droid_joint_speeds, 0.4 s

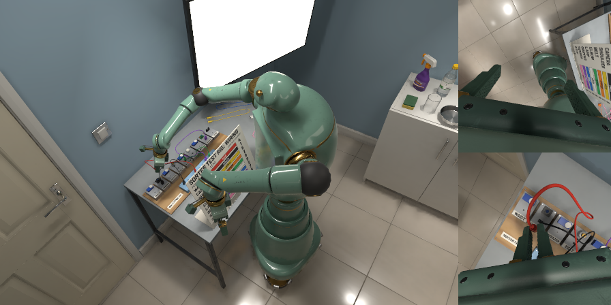R joints 77 36 -92 73 84 -73 71, 610 -260 185, 34 -5 -94, -11 -99 1, 10. L joints -9 145 20 113 164 -84 55, 378 288 500, 0 0 -100, 0 -100 0, 110. Torso joints 415. Base. Camera 402 839 1487, -10 -63 -77, -96 27 -10

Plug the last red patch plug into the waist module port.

[-0.34, -0.46, -0.10, -0.69, -0.99, 0.82, 0.16, 1.00, 0.00, 0.00, 0.00, 0.01, -0.01, 0.01, 0.00, 0.00, 0.002, 0.000, 0.000, 0.000]
